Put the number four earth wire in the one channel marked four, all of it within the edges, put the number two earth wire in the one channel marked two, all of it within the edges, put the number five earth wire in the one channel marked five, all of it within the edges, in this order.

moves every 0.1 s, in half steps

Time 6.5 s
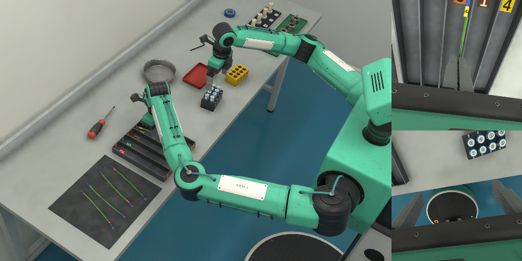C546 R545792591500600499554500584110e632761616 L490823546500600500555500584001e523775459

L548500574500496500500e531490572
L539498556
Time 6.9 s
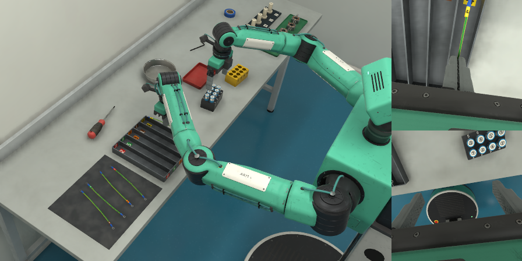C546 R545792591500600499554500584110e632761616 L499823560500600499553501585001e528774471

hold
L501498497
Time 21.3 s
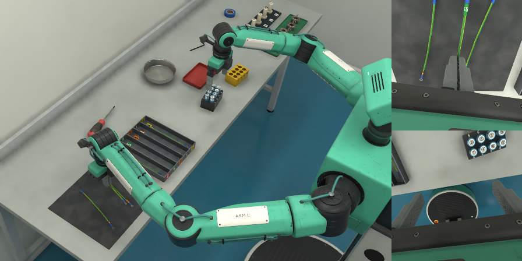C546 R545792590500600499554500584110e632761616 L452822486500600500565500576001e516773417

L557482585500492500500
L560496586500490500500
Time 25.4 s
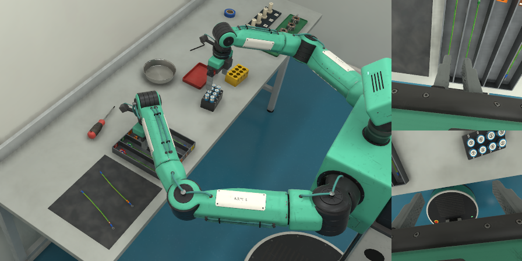C546 R545792591500600499554501584110e632761616 L481815522500600500553500585030e517774438

L493458406500500500540e490486422
L494466404499500498520e494488421
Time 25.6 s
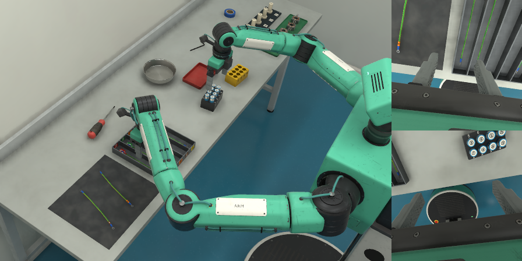C546 R545792591500600499554500584110e632761616 L480811512500600500553500585060e516772429

L494466404e499488421
L494470412e503490428
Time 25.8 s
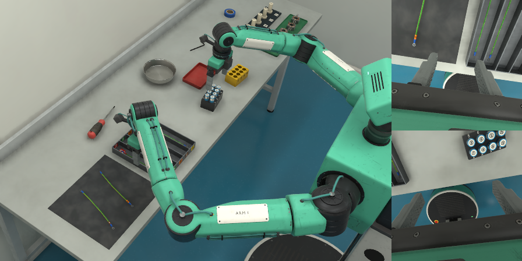C546 R545792591500600499554500584110e632761616 L479808501500600500553500585060e516771419

L495472423e506492438
L497478438e505494454
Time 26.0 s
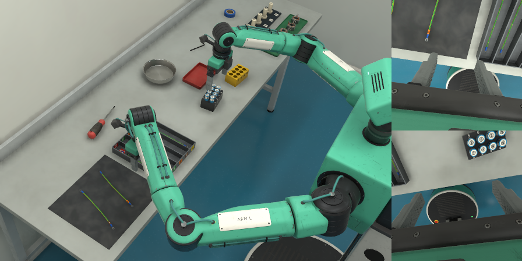C546 R545792591500600499554500584110e632761616 L478805493500600500553500585060e516770411

L500484457e503492471
L500490479498500501500e502498487
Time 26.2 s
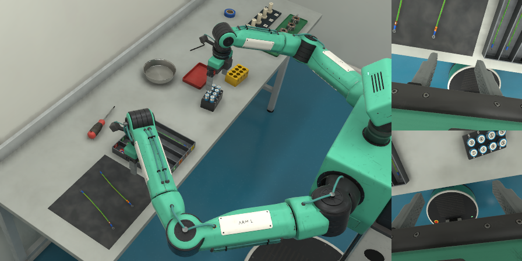C546 R545792591500600499554500584110e631761616 L478804489500600500553500585060e517769407

Le499498503
hold
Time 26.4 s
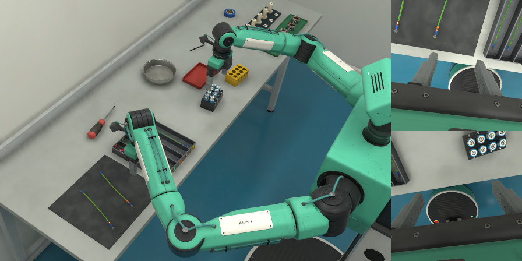C546 R545792591500600499554500584110e631761616 L478804489500600500553500585060e517769407

L502498499
hold
hold
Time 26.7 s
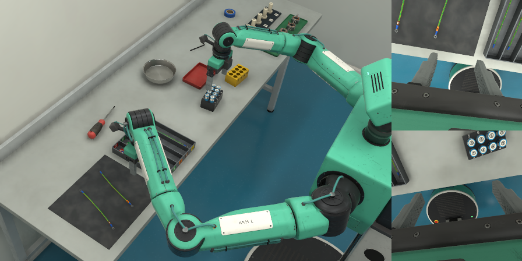C546 R545792591500600499554500584110e631761616 L478804489500600500553500585060e517769406

hold
hold
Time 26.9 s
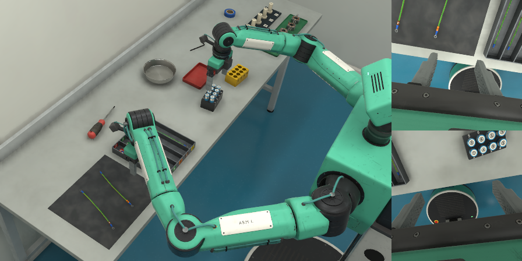C546 R545792591500600499554500584110e631761616 L478804489500600500553500585060e517769406

hold
hold
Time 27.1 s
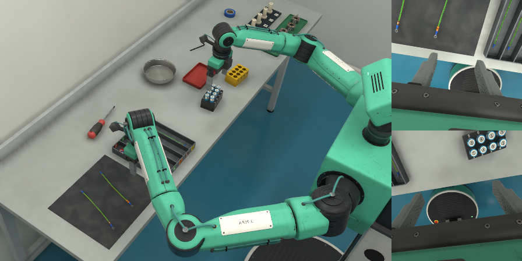C546 R545792591500600499554500584110e631761616 L478804489500600500553500585060e517769406

hold
hold
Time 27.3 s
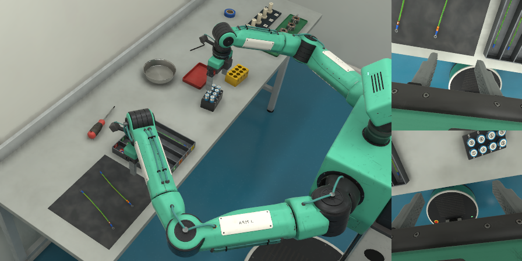C546 R545792591500600499554500584110e631761616 L478804489500600500553500585060e517769406

done
